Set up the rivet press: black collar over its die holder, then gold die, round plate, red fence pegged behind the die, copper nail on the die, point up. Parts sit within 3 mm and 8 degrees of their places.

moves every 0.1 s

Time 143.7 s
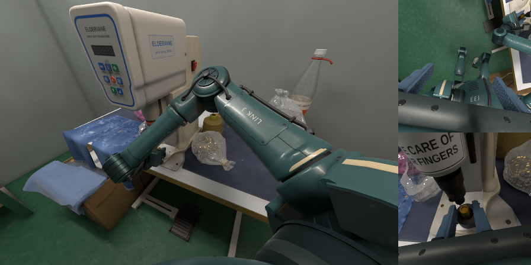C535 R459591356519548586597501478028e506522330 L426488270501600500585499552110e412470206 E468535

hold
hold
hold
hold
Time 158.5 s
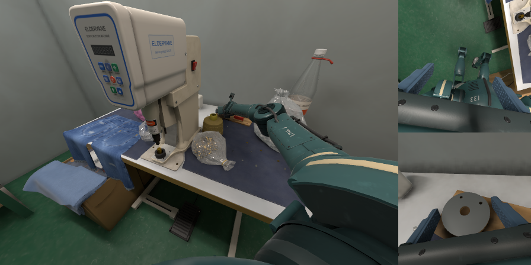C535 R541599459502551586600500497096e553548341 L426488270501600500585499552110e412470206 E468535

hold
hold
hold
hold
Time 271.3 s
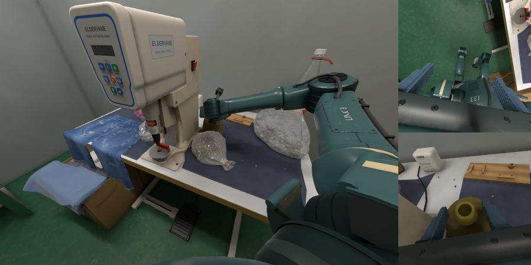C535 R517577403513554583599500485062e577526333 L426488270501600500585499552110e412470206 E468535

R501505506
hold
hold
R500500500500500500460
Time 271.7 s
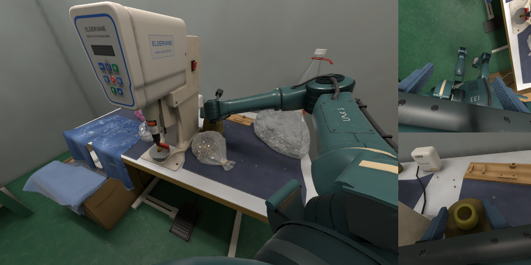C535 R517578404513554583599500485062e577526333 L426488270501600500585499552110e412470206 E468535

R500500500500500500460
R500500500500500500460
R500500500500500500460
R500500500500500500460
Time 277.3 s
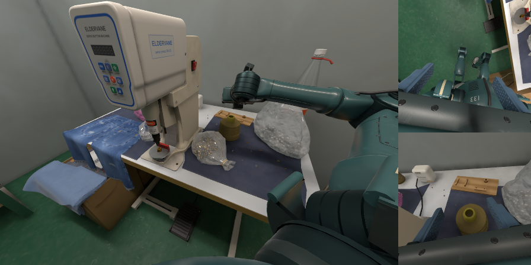C535 R536553388513554583599500485080e599532317 L426488270501600500585499552110e412470206 E468535

hold
hold
hold
hold
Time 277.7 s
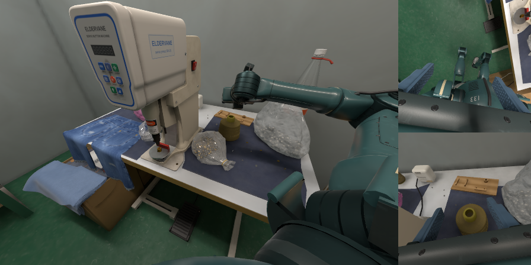C535 R536553388513554583599500485080e599532317 L426488270501600500585499552110e412470206 E468535

hold
hold
hold
hold
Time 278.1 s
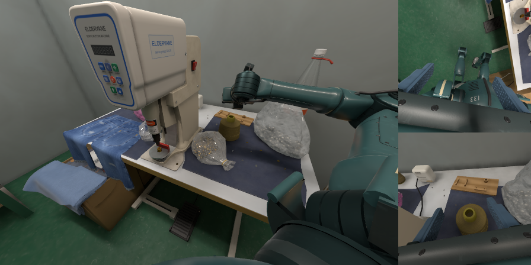C535 R536553388512554583599500485080e599532317 L426488270501600500585499552110e412470206 E468535

hold
hold
hold
hold
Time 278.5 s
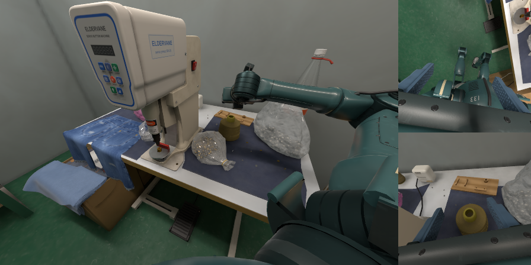C535 R536553388513554583599500485080e599532317 L426488270501600500585499552110e412470206 E468535

hold
hold
hold
hold
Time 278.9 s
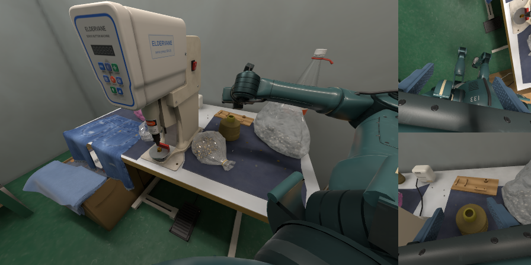C535 R536553388513554583599500485080e599532317 L426488270501600500585499552110e412470206 E468535

hold
hold
hold
hold
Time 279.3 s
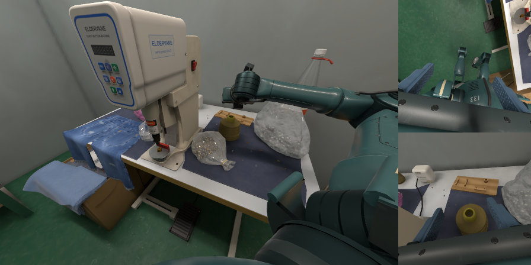C535 R536553388513554583599500485080e599532317 L426488270501600500585499552110e412470206 E468535

hold
hold
hold
hold
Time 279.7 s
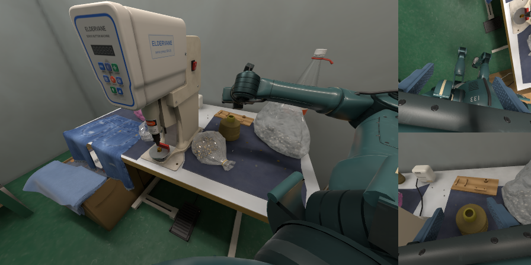C535 R536553388513554583599500485080e599532317 L426488270501600500585499552110e412470206 E468535

hold
hold
hold
hold
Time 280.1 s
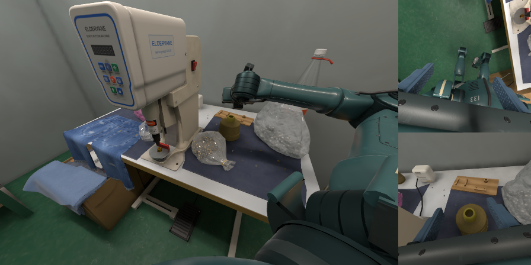C535 R536553388513554583599500485080e599532317 L426488270501600500585499552110e412470206 E468535

hold
hold
hold
hold
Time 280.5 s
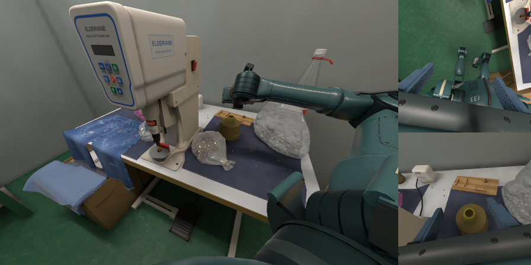C535 R536553388513554583599500485080e599532317 L426488270501600500585499552110e412470206 E468535

done
